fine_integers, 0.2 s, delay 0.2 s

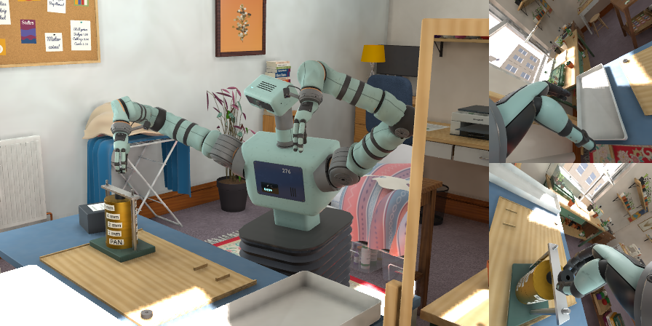R 495 -369 1091, 0 1 -100, 86 51 1, 21, tips 13 21 104, 18 53 105, 3 55 105. L 449 236 1233, 0 0 -100, -96 -27 0, 81, tips 13 10 103, 18 -89 104, 3 -90 105. Base. Camera 1831 925 1557, -82 -52 -24, -53 85 1
49546,-36896,109074,-15517,-27278,-124,2092,1298,2057,10446,1840,5328,10520,336,5489,10500,44932,23639,123340,-25069,18921,81,8060,1279,1034,10331,1779,-8908,10424,345,-8958,10523,0,0,0

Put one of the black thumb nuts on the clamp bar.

50562,-42931,107168,-16654,-26641,-19,608,1419,4055,9830,1739,4142,10116,418,4762,10303,44954,23608,123341,-25074,18923,82,8060,1279,1034,10331,1779,-8908,10424,345,-8958,10523,-5,-2,0
